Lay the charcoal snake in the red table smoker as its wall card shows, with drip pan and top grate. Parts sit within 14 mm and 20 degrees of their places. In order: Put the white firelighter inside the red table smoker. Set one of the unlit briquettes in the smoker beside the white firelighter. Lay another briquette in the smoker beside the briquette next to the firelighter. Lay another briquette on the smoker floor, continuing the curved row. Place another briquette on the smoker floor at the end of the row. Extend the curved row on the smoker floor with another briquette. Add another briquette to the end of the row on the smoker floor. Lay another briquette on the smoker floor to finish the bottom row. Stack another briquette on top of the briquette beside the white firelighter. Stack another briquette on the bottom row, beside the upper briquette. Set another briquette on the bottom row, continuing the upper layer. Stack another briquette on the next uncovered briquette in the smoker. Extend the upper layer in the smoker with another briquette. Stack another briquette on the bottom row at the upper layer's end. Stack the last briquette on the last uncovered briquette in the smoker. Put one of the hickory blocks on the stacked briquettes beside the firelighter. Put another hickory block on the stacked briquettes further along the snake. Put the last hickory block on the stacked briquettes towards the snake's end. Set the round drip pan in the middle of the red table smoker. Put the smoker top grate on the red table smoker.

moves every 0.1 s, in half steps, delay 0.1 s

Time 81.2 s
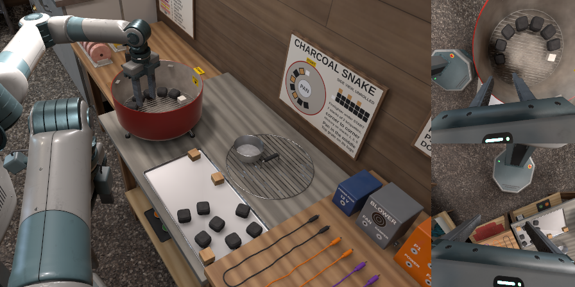C544 R450649342500600500499500600128e464597263 L447700512500600499563500578054e367643529

L622480438500528500500
L622500432500528500503
L617516425500528500500
L609528417498528499500e615464479
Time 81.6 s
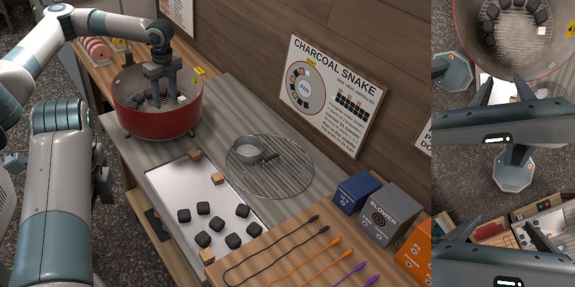C544 R450649342500600500499500600128e464597263 L467698501499600500575501567057e389635528

L600538409499528497500e608464474
L590546400499528497500e603474471
L578554394499528497500e601482466
L566562391498528499500e598490462
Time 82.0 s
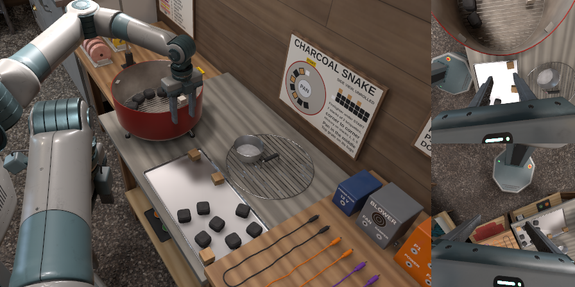C544 R450649342500600500499500600128e464597263 L482704485500600500584500554057e408631523

L556568389498528499500e595496459
L547572390498528499500e592498455
L539576388499528497500
L532578387499528497500
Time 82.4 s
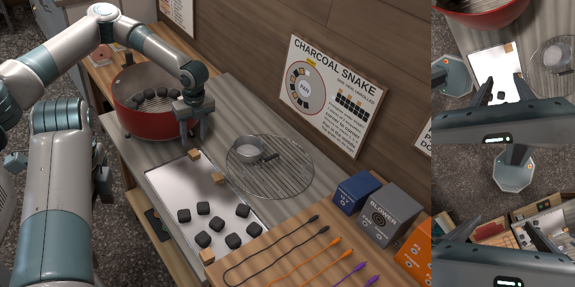C544 R450649342500600500499500600128e464597263 L490715466499600500592501539057e425631515

L529580386498528499500
L528582388498528499500
L527584390498528499500
L526588393498526499500e586528429
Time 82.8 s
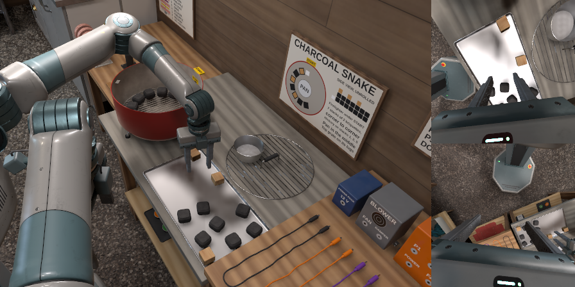C544 R450649342500600500499500600128e464597263 L494727450500600500597500526057e436634508

L523590399498524499500e581530426
L519584417498518499500
L513574440500512500500
L508554466
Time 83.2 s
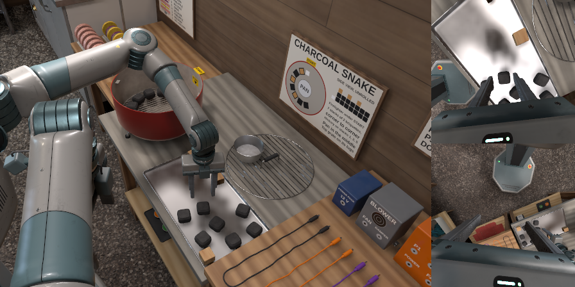C544 R450649342500600500500500600128e464597264 L498742432499600500599501513057e451642495

hold
L503516497
hold
hold
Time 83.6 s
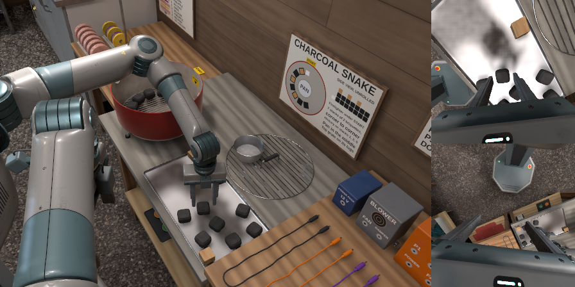C544 R450649342500600500500500600128e464596264 L498745431499600500599501512057e453644493

hold
hold
hold
L506526501498500499500
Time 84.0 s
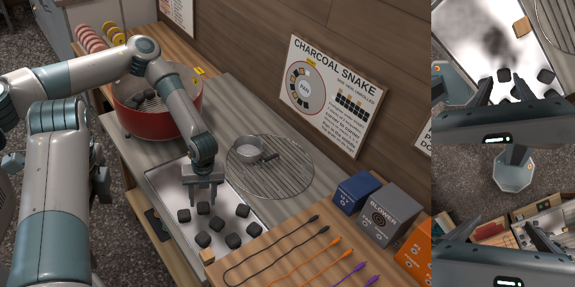C544 R449649342500600500499500600128e463597264 L497745430500600500599500512057e452644493

L507544499
L507550499
L504540500500500500500
L504524502
